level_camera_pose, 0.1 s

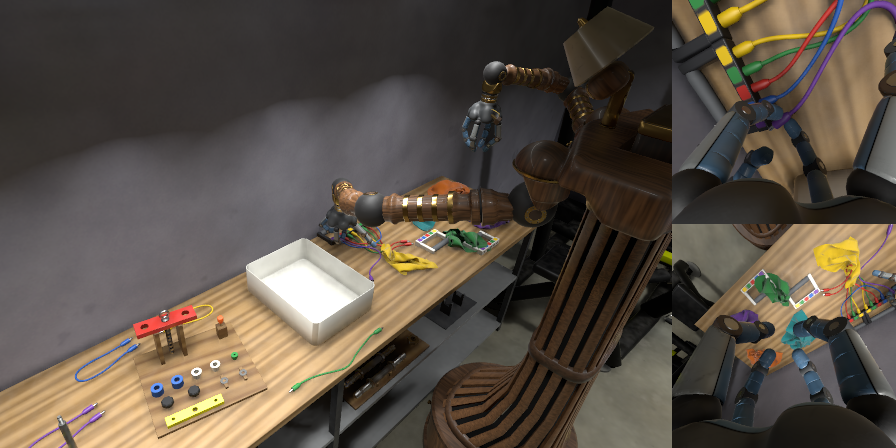R 600 684 1682, 0 100 0, -79 -1 62, 44, tips 0 -32 178, 31 0 179, 0 31 178, -32 0 179. L 82 1121 1618, 5 98 17, 93 1 -37, 163, tips 0 148 155, 15 0 177, 0 -34 132, -13 0 177. Base. Camera 1170, 3 54 84, 100 -5 0
R650671671500600500421499562044t500500500i500500500m500500500r500500500 L520780654505598517593501463163t500500500i500500500m500500500r500500500 B500500500

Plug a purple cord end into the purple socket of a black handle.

R650671671500600501421499562044 L521780653508599514586501449163i485500491r516500490
